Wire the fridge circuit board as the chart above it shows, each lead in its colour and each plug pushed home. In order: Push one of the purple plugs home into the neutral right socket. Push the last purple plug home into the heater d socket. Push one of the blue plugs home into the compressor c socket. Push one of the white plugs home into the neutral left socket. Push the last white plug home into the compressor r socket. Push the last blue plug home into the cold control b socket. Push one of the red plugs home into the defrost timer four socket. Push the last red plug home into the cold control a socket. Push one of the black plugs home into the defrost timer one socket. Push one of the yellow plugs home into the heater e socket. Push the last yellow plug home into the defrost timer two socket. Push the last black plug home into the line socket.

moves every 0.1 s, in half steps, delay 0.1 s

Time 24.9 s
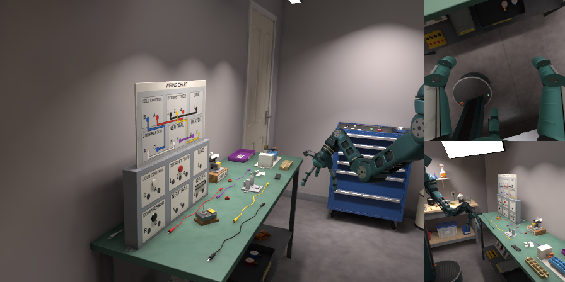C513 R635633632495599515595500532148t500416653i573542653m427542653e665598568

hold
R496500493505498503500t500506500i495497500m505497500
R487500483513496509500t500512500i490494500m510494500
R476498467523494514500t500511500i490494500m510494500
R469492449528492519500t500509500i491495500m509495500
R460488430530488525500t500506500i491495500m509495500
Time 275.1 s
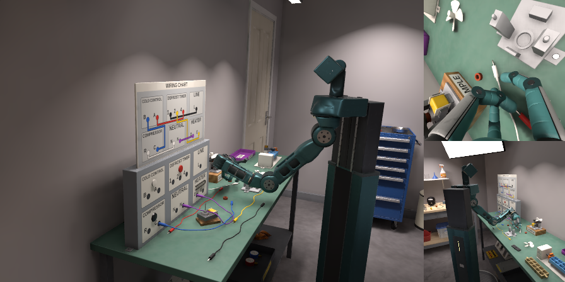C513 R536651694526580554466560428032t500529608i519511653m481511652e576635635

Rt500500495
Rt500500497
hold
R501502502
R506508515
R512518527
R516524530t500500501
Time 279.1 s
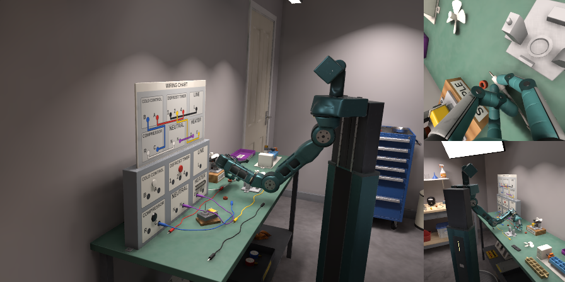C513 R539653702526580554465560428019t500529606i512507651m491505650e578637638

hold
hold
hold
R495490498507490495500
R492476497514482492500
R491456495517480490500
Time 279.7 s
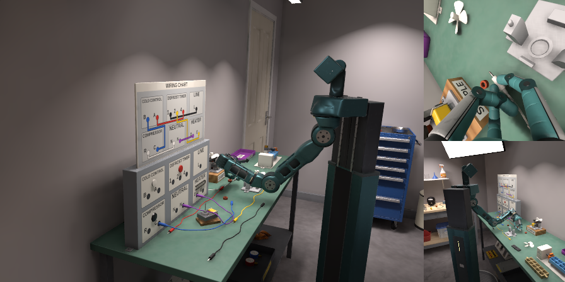C513 R539652702526579556468561428019t500529606i512507651m491505650e578637638

R490436493517482490500
R489418490517486490500
R489406490518490492500
R488398488516494493500
R488392488515496494500
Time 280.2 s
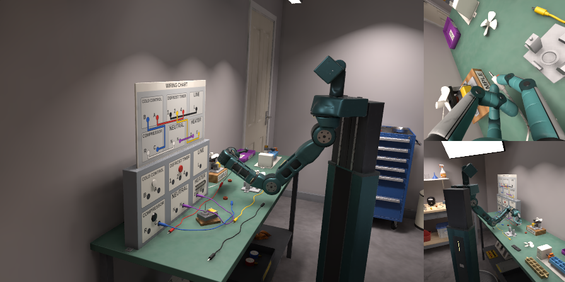C513 R535630700523565572485576436019t500529607i512507651m491505650e576636633

R490390487513498494500
R490392487511498495500
R490398487509500496500
R488400488509500496500
R486400484512498497500
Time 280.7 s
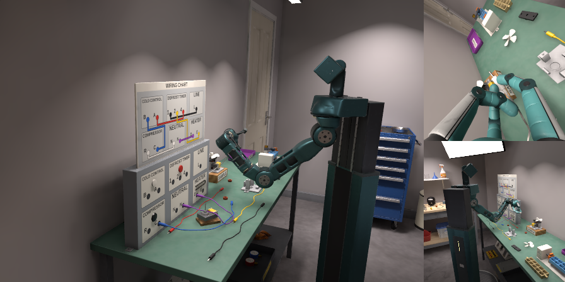C513 R533604697524557578489582444019t500529606i512507651m491505650e567628633

R487398481514498498500
R487394481515498500500
R485392480517496504500
R487394480517494508500
R487396480516492511500
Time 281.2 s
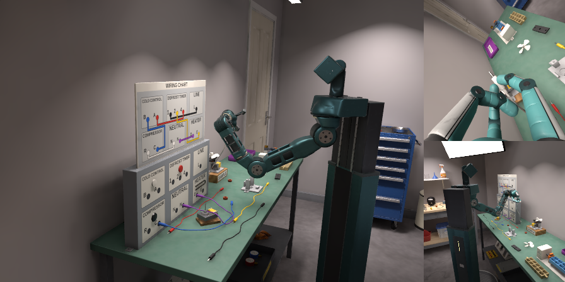C513 R529573692522546586490589455019t500529607i512507651m491505650e555611629

R487400481516490511500
R487406481517490510500
R488416483517492508500
R489424485517492504500
R487432486515494500500
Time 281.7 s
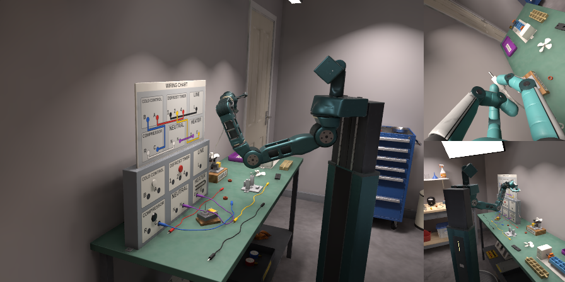C513 R525549687512535593486593466019t500529606i512507651m491505650e551601626

R488434488513496499500
R488436488511498500500
R489440490510500498500
R489446490
R492450491504500498500
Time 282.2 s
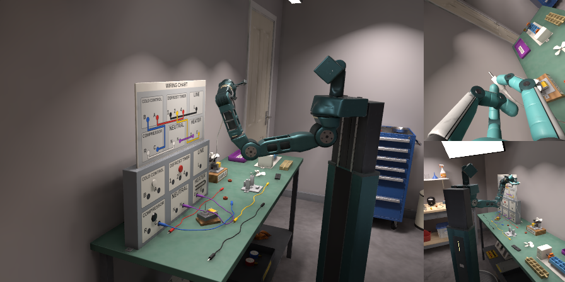C513 R522529684510524597488597477019t500529607i512507651m491505650e547588623

R494454492
R495460493
R499464494
R501466493
R506470493
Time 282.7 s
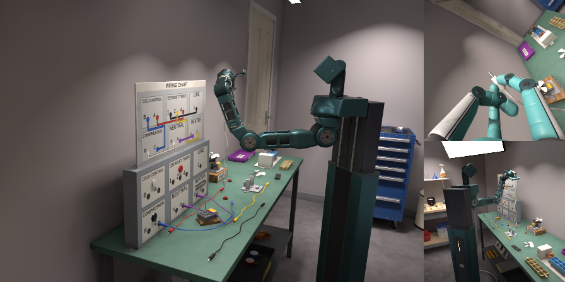C513 R520518682510523597488597478019t500529606i512507651m491505650e545578622

R509474492500502500500
R513480490500504500500
R515488489500508500500
R520494487500510500500
R528498483500514500500
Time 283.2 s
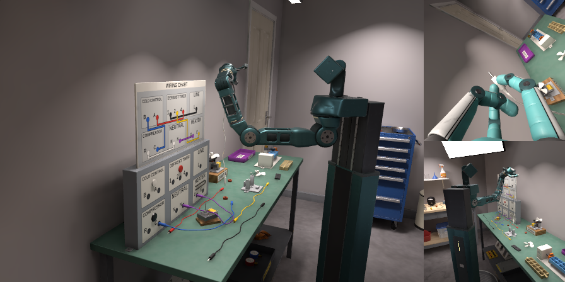C513 R524513679514523596487597479019t500529607i512507651m491505650e545574620

R536500478501518502500
R543500474501520502500
R551500473501520502500
R557500471499520503500
R558502468499518507500
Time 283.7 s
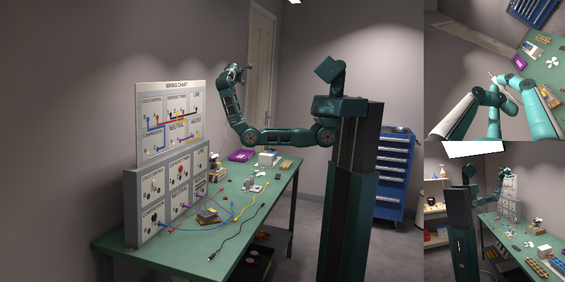C513 R535513673529523593483597482019t500529606i512507651m491505650e545576617

R560502467500516511500
R560502467500514515500
R558500468501512517500
R553500472502510519500
R547502477504506518500
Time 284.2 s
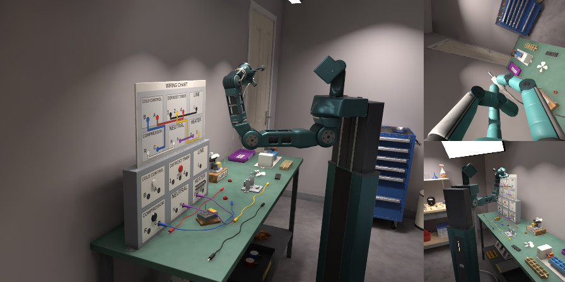C513 R550513664537526589470594484019t500529607i512507651m491505650e546576613

R536502482503504516500
R525502487503504512500
R514502492
R504502498501502502500
hold
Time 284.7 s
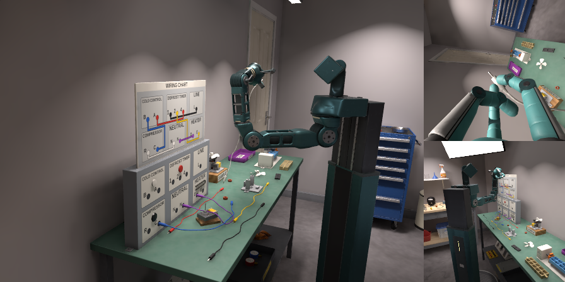C513 R559514660537529588458590488019t500529606i512507651m491505650e546577609

hold
R504506498501500502500
R509516496500500504500
R508528494
R505536498
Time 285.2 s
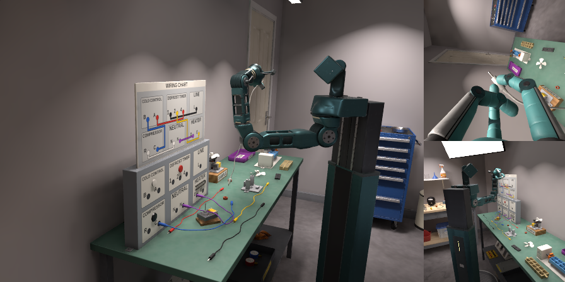C513 R560515660537529588456589489019t500529607i512507651m491505650e546578609

R504542498
R504544498
R499544492500498500500
R495544485
R490546472500496500500
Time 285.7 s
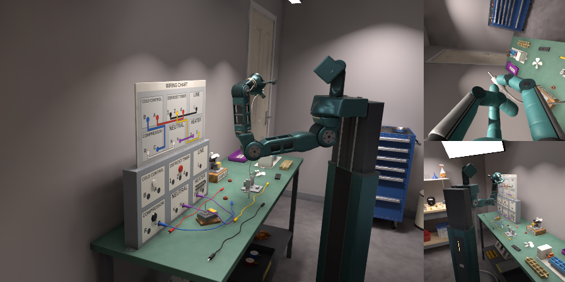C513 R560526659536529588456589488019t500529606i512507651m491505650e548589608

R485548461500492500500
R479550452497488499500
R477552449497486499500
R475554448494484496500
R472554447493480494500
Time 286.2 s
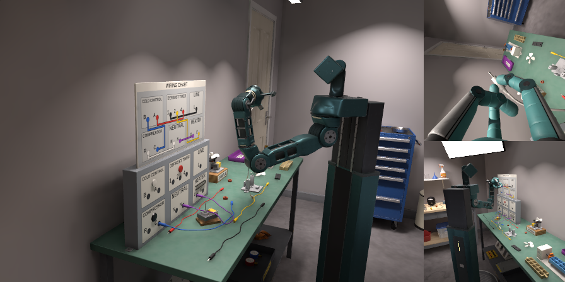C513 R556540648529530591458589484019t500529607i512507651m491505650e553601599

R471552449492476491500
R471554454490474487500
R472554456490474487500
R471554454490474487500
R469558450492474486500
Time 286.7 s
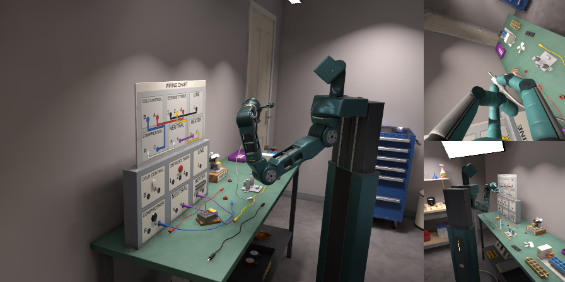C513 R547556634510535593473591468019t500529606i512507651m491505650e564612587

R468558448494474487500
R468558446495474489500
R468558446494474487500
R467558445494472485500
R465556445494470485500
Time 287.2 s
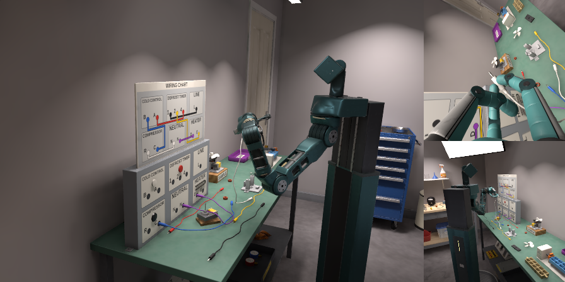C513 R537572619492540591494591459019t500529607i512507651m491505650e573620580

R464556444493468484500
R464556444493466484500
R463554442491462484500
R465554441488460488500
R463556436484458489500
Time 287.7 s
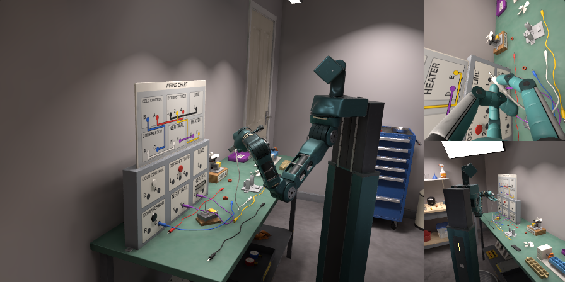C513 R527588603470549582521587456019t500529606i512507651m491505650e581625577

R459558431482456488500
R457562427482456488500
R456562425483456490500
R459560426485458491500
R460556430487462490500
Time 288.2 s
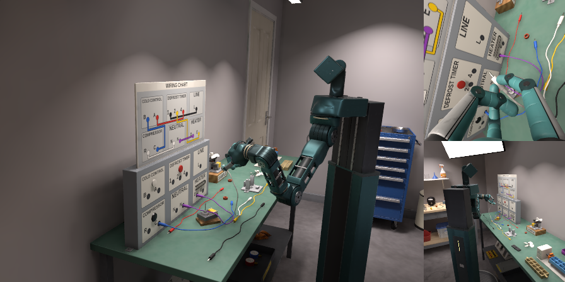C513 R515605583448564557547577457019t500529607i512507651m491505650e586629576

R465550437490466491500
R470542448493470494500
R479530461494474496500
R487518475497480497500
R493508488
